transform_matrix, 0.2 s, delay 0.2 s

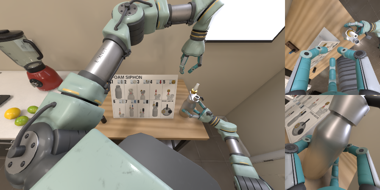R 595 -10 895, 21 98 2, 98 -21 -2, 63, tips 0 -62 146, 16 21 143, -18 22 143. L 589 90 1144, 1 0 -100, 24 -97 0, 30, tips 0 23 147, 20 -12 146, -20 -12 146. Base. Head 33 47. Camera 94 42 1426, 57 37 -73, 54 -84 0
right matrix: 0.017 0.978 0.206 0.595 -0.025 -0.205 0.978 -0.010 1.000 -0.022 0.021 0.895; gripper: 0.063; thumb: 0.000 -0.062 0.146; index: 0.016 0.021 0.143; middle: -0.018 0.022 0.143
left matrix: 0.970 0.244 0.005 0.589 0.244 -0.970 -0.002 0.090 0.005 0.003 -1.000 1.144; gripper: 0.030; thumb: 0.000 0.023 0.147; index: 0.020 -0.012 0.146; middle: -0.020 -0.012 0.146
base: 0.000 0.000 0.000
head: 0.571 0.820

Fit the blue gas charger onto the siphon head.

right matrix: 0.017 0.978 0.207 0.595 -0.025 -0.206 0.978 -0.010 1.000 -0.022 0.021 0.894; gripper: 0.048; thumb: 0.000 -0.035 0.145; index: 0.018 0.006 0.141; middle: -0.022 0.004 0.141
left matrix: 0.970 0.245 -0.008 0.571 0.245 -0.970 -0.001 0.229 -0.008 -0.001 -1.000 1.142; gripper: 0.031; thumb: 0.000 0.024 0.147; index: 0.021 -0.012 0.146; middle: -0.021 -0.012 0.146
